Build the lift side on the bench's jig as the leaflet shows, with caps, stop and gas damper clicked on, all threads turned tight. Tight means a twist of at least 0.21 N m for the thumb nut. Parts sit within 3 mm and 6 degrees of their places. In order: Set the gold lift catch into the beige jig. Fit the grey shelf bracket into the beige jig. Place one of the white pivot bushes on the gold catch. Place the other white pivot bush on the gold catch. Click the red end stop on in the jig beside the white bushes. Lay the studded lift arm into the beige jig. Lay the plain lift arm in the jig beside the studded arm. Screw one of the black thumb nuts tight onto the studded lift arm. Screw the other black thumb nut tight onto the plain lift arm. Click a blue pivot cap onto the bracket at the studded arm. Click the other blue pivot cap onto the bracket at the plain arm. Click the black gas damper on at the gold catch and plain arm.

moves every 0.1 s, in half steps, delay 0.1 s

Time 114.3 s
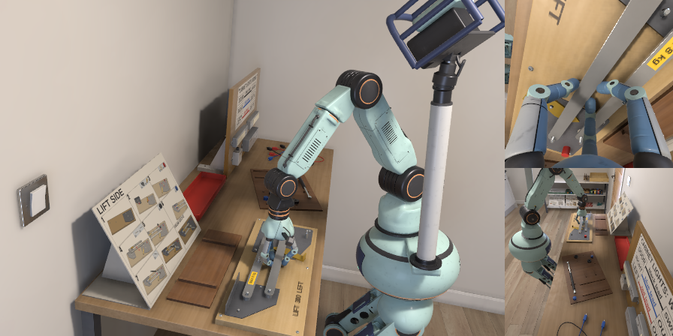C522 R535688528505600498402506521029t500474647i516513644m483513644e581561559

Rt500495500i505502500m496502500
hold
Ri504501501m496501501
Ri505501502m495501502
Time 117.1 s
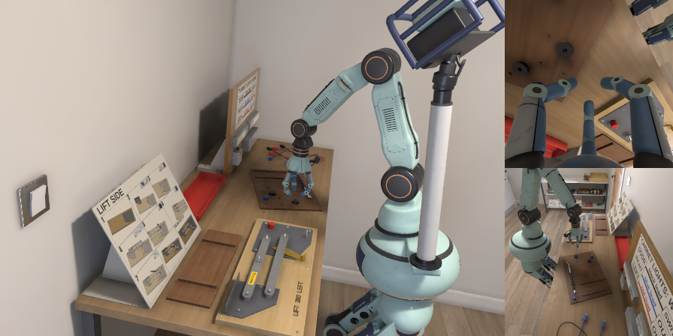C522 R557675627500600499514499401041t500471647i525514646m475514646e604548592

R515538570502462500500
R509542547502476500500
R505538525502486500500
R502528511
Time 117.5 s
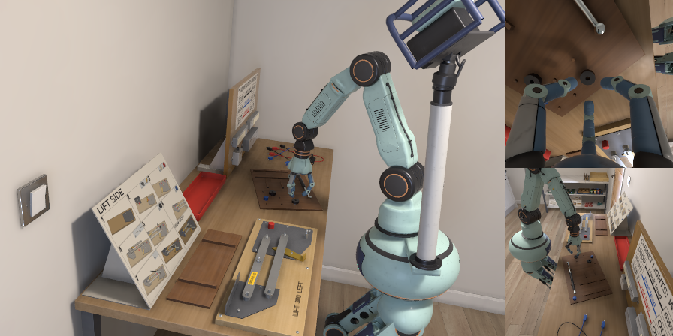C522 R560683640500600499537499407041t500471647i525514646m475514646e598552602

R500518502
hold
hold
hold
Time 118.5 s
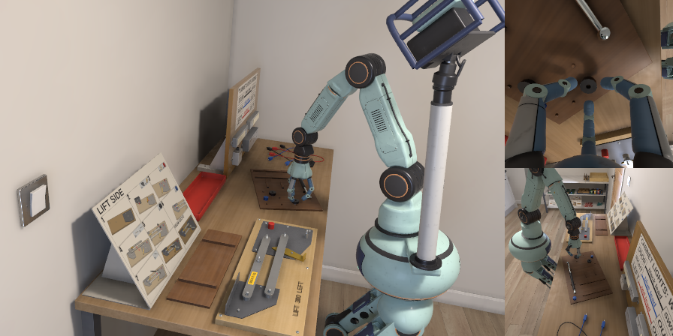C522 R560687641500600499539499408041t500471647i525514646m475514646e596554605

R500518502
R500512500
R500506500
hold
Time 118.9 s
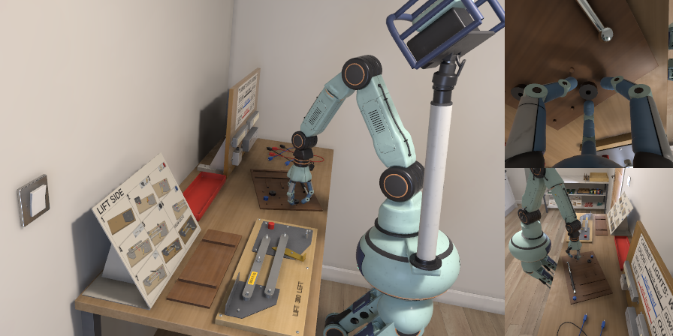C522 R560691641500600499539499408041t500471647i525514646m475514646e594556607

hold
Rt500506500i495497500m505497500
Rt500502500i499499500m501499500
Rt500506498i493496498m507496498
Rt500505500i496498500m504498500
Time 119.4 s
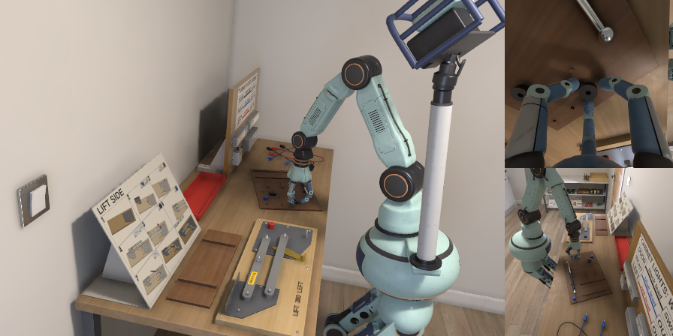C522 R560691641500600499539500408036t500474647i523513646m478513646e593556607

Rt500504500
Rt500503501i498499501m502499501
Rt500499500i497498500m503498500
Rt500503499i496498498m504497498
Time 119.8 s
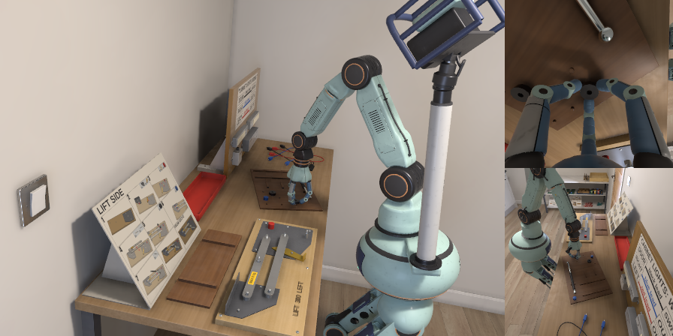C522 R560691641500600499539500408027t500479647i519511646m481511646e593556607

Rt500507497i492495496m509495496
Rt500510496i490494494m511494494
Ri490494495
hold
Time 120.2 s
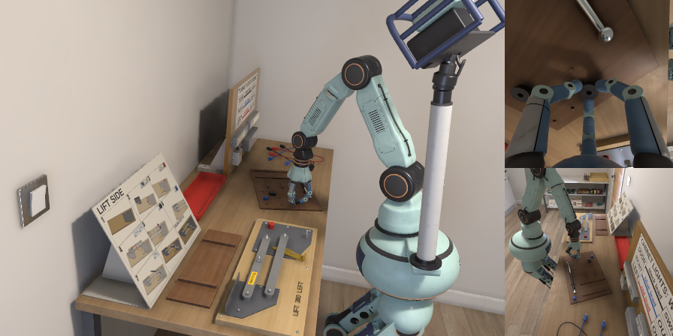C522 R560691641500600499539500408024t500480646i517510645m483510646e593556607

Ri489494495m511494495
hold
Rt500509496
R500498500i488494494m512494494
R500492500
R500484500t500510496i488493494
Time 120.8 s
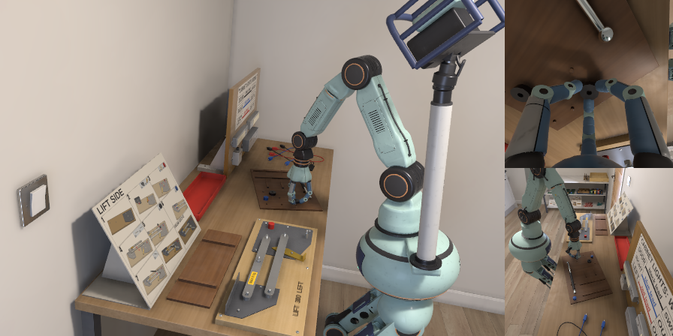C522 R560691641500600499539499408024t500480646i517510645m483510646e593556607

R498470498i487493494m513494494
R497458493500498500500
R493450482500492500500i487492493m514493493
R488448467500488500500i486492493
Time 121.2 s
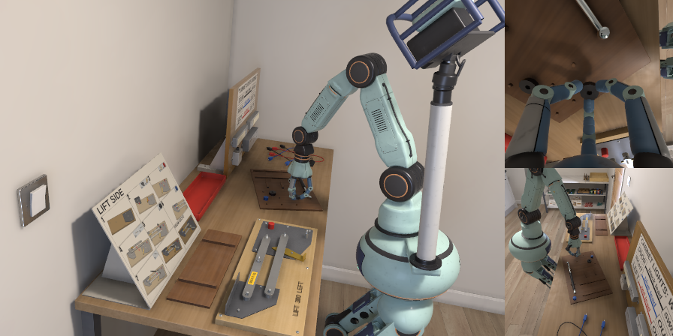C522 R560686641500600499539500408023t500481646i517510646m483510646e597553603

R480456447500480500500
R471468429500474500500t500511495
R465482418498468498500
R463492409498466500500
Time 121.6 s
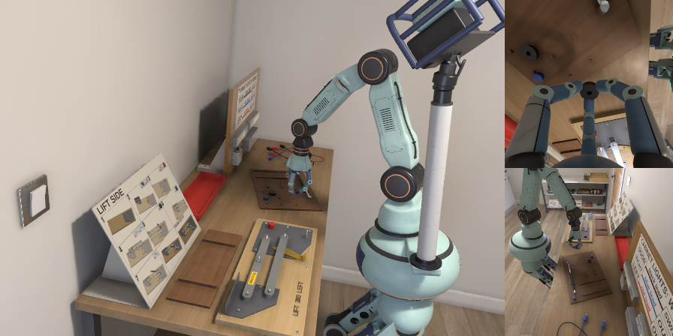C522 R556676630499600500552501415023t500481646i517510646m483510646e602549594

R462498405498464500500
R462500403498464500500
R460502402498464500500
R461502400498462502500
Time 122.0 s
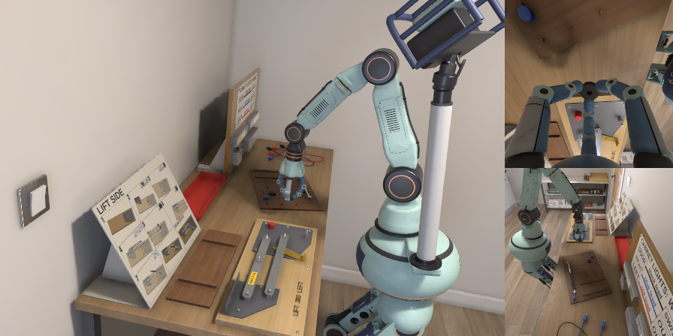C522 R548675609501600500572500431023t500481646i517510646m483510646e602548588

R460500402498462502500
R460500402498464502500
R460502402498464500500
R460502402498464500500
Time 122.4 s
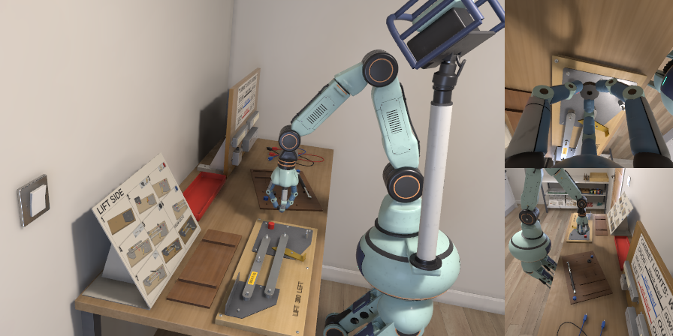C522 R541674591500600500587500451023t500481646i517510646m483510646e599549583

R462506405498464500500
R465510411498466502500
R472518427498472502500
R478522447498480502500i485492492m515494492
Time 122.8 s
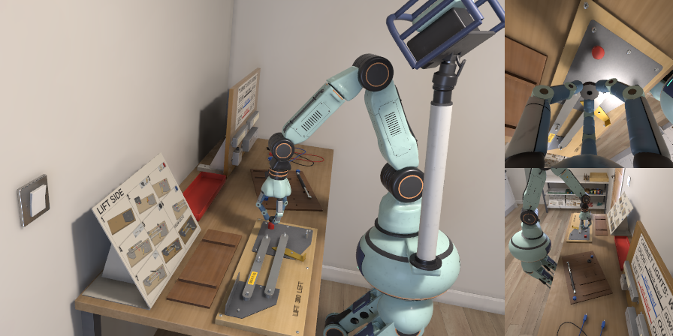C522 R532675568501600500598500478023t500481646i517510646m483510646e592551577

R486520469498488500500
R493514484
R497508495
hold
